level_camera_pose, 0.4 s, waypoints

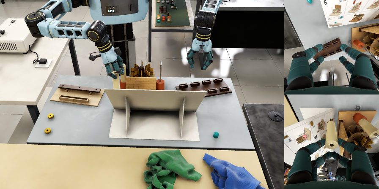R -115 706 965, 34 94 -2, 5 0 100, 22, tips 18 -19 130, 19 19 131, -19 6 126, -19 -6 126. L 253 692 1010, 0 100 0, -97 0 23, 41, tips 19 28 131, 19 -29 131, -19 -29 131, -19 29 131. Base. Camera 1754, -1 65 76, 100 1 0
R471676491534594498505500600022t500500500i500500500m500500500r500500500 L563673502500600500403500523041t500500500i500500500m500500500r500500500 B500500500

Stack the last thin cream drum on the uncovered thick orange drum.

R499661504534594499504500600008t500514496i501477491m500494497r500506497 L563673503500600500403500523042i500499500 B500499501
